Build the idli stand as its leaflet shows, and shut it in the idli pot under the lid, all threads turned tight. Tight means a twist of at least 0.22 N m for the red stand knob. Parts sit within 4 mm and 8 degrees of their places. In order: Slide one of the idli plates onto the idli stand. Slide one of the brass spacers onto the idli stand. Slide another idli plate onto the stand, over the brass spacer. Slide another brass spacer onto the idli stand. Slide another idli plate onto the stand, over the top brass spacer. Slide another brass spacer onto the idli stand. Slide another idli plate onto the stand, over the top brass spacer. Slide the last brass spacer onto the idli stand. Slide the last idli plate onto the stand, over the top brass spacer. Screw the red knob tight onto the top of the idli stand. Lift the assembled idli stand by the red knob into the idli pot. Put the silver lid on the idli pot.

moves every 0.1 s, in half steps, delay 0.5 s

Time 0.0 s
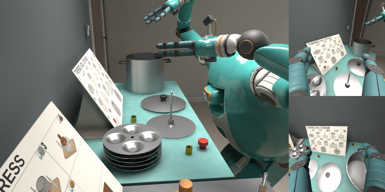C522 R510521554420552469469509595126t500425646i512574647m488574647e558544625 L526535441431515571572505569126t500575645i512426647m488426647e618555354

hold
B498502501
B492508504
B484516507
B477524510
B472528512
B470530513
B471529512
B474526511
B479521509
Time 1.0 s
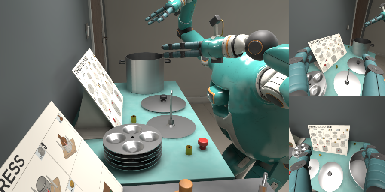C522 R515521547421552467467509594126t500425646i512574647m488574647e562544619 L534535434430515570571505570126t500575645i512426647m488426647e628555349

B486515506
B494507503
hold
hold
hold
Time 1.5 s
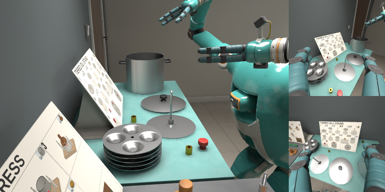C522 R531520530422552464463508592126t500425646i512574647m488574647e574544604 L555535418427515567568505573126t500575645i512426647m488426647e652556338

hold
hold
hold
hold
R497516495502488499500t500506500i500494500m500494500 L492512506495504497500t500493500i500507500m500507500
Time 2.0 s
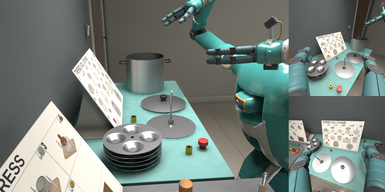C522 R532521529423552464462509592126t500425646i512574647m488574647e576544603 L556535417427515566567505574126t500575645i512426647m488426647e655556336

R495534486505476497500t500512500i500488500m500488500 L486528515488510491500t500488500i500512500m500512500
R489556479509460496500t500511500i500489500m500489500 L472542532481516483500t500489500i500511500m500511500
R486574470514444493500t500509499i500490499m500490499 L460554548472520479500t500491500i500511500m500511500
R483584457516434493500t500507500i500489500m500489500 L449562558462526477500t500493500i500511500m500511500
R480584446517430496500t500506500i500489500m500489500 L444564563456530475500t500494500i500511500m500511500
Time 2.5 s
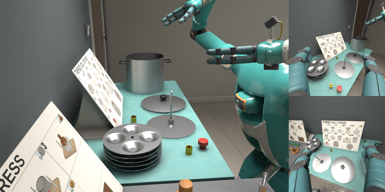C522 R532521528423552463461508592126t500425646i512573647m488573647e575544603 L556535417427516566568505573126t500575646i512426647m488426647e655555337

R478578437518428500500t500506500i500488500m500488500 L444562565454532477500t500494500i500511500m500511500
R478572435518428502500t500507500i500489500m500489500 L449558560455530481500t500494500i500511500m500511500
R482560444516436504500t500507500i500490500m500490500 L463548543466522488500t500493500i500510500m500510500e409454557
R486548454513446505500t500508500i500495500m500495500 L477536527479514493500t500492500i500504500m500504500
R487544458511452507500t500509500i500497500m500497500 L484530517487510495500t500491500i500503500m500503500
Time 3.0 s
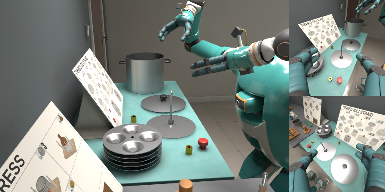C522 R529542517455563437419501558094t500442646i512553647m488553647e567562602 L545552430450550571584509553094t500558646i512447647m488447647e631534341

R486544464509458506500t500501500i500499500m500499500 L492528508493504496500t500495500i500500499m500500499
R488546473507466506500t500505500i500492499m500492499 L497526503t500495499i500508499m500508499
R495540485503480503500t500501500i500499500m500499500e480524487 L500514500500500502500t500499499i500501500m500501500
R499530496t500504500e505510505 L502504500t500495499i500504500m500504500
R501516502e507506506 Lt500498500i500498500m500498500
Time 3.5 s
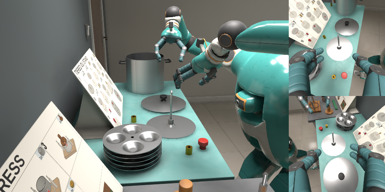C522 R525557503489571431401493509072t500452646i512541647m488541647e562558599 L537563441470573562594510533073t500548646i512458647m488458647e610523353

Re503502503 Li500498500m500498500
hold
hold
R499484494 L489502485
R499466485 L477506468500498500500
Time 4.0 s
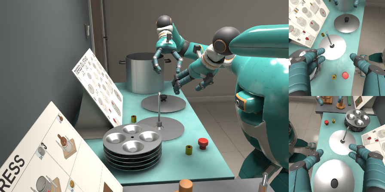C522 R523568499501574433401490488065t500457646i512539647m488539647e554564594 L536568442471574561594511532062t500541645i512462646m488462646e607522355

R499444471 L459510445
R493430459 L447516428500498498500
R483428443500498500500 L438520416498496500500
R472436428 L433522410498496500500
R458460418500498502500 L431524408500496500500
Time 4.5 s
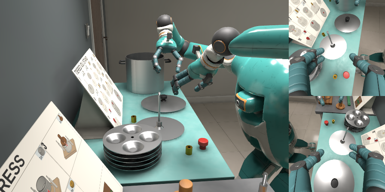C522 R523565498501574433401490488064t500458646i512539647m488539647e553564593 L534568440471574560594511532064t500541645i512460646m488460646e607523355

R446490413500498502500 L433528408500496500500
R440518414500498500500 L436536413498496500500
R439538420498496500500 L441542420498494500500
R439556428 L455546440
R441570437498498501500 L472548461500496502500
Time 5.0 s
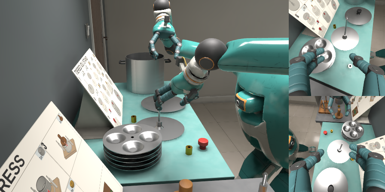C522 R519548483502574433401490487064t500458646i512539647m488539647e538557576 L519573418470574560593510534064t500541645i512460646m488460646e605528352

R443578444 L488542483
R448582451500498502500 L497532495
R452586458500498500500 L500518500
R455588465
R465578473
